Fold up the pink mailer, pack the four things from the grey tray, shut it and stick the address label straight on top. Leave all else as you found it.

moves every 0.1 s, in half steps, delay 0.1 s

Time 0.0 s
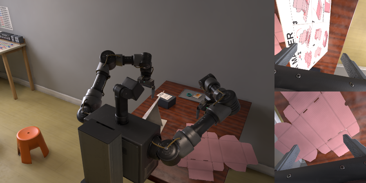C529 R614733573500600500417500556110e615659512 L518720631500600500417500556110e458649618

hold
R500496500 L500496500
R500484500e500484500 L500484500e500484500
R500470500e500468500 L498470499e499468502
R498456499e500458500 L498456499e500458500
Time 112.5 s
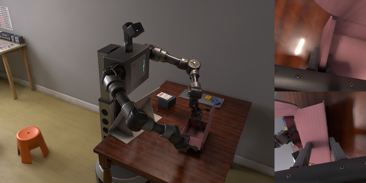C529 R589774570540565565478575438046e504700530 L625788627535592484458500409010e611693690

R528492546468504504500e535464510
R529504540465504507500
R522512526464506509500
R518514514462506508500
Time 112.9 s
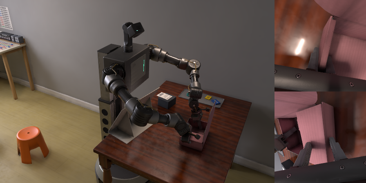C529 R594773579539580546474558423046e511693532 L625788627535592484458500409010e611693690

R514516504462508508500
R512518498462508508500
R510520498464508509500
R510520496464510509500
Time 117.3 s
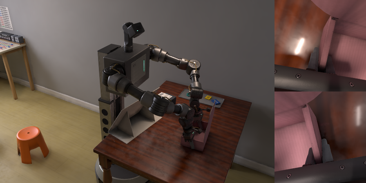C529 R600789575531594485456500410010e535692555 L626788626534593485459500409010e611693690

R500516500 L484456506
R500518500 L471426512498502499500
L473424513493514497500
L484438508490528494500
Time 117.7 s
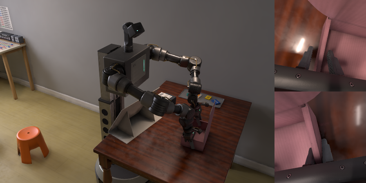C529 R600789575530594486456500410010e536692555 L621777628534592483457499410036e612687692

L494446510488534493500
L499452513488534493500
L512462518488534493500
L527472524488536493500
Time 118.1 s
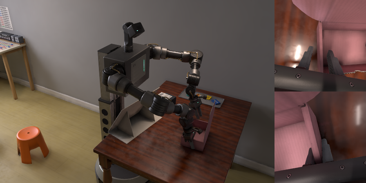C529 R600789575530594486456500410010e536692555 L620766631534588468438495421036e617679705

L537482531488536493500e509498608
L545488534487534495500e502500605
L546488534487534495500
L549488533486536492500
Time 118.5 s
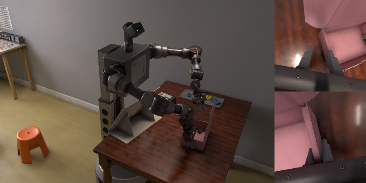C529 R600789575529594486456500410010e536692555 L628761638527582450418493443036e619678727

L549490529486536492500
L547494522486534492464
L546498504486534492500
L548502489488534493500
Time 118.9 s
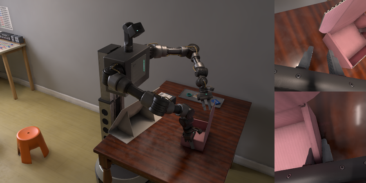C529 R600789575529594486456500410010e536692555 L637759643518576438407493464036e617680743

L547506476488534493500
L545508465488534493500
L542508461488534493500
L537508457488532493500
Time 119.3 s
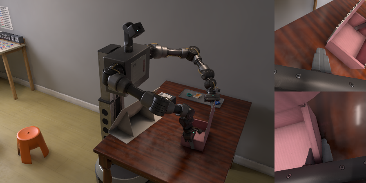C529 R600789575529594486456500410010e536692555 L648759638502568427400497494000e617683740

L514506439492522494500
L487506427495510496500
L465504468501496498500
L457502521504486500500
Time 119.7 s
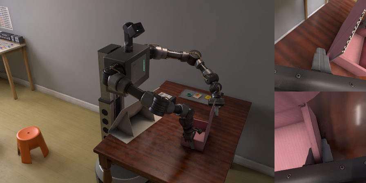C529 R600789575529595486456500410010e536692555 L648761626495564424400501508000e618687726

L472498532502488501500
L490500513
hold
hold
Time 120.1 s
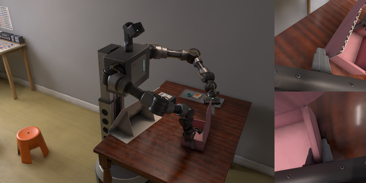C529 R600789575530595486457500410010e536693555 L643760631500565424400501501000e618687734

L471504501502486501500e498494516
L444504505504470500500
L433502494506462500500
L439500479504462502500
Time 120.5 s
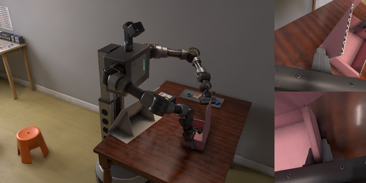C529 R600789575530594487457501410010e535692555 L636761631510567426401501487000e617686737

L455500468502470501500
L471502466502478501500
L478502465503480503500
L482500464503480503500
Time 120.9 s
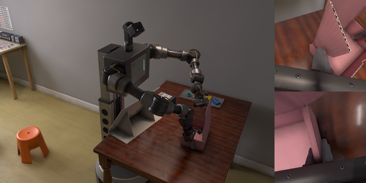C529 R600789575530595487457501410010e535692555 L628761626526568432406501466000e618688732

L489500463502480501500
L496500462502480501500e502496442
L502502460501480503500
L506502459501478503500
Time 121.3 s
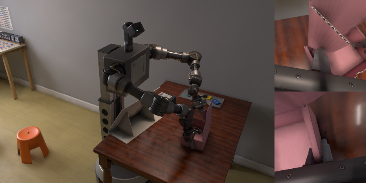C529 R600789575529595486456500410010e535692555 L626761619535570437412501452000e618688721

L518500456502472501500
L528500453502468501500
L535502463500478500500
L534502475
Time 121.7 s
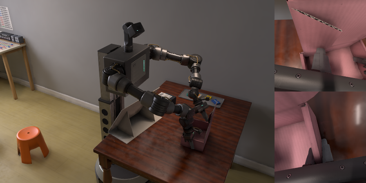C529 R600789575529595486455500411010e536693555 L630760610546570446424500435000e616689707

L524502488
L508500501
L481500525
L456502549500500500500
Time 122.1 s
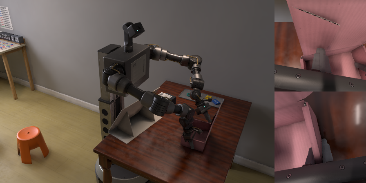C529 R600789575529595485455500411010e536693556 L633760609547570447425500434000e616689704

L455502561500508500500
L467500564500516500500
L481496561500522500500e508488586
L490496561500528500500e504486595
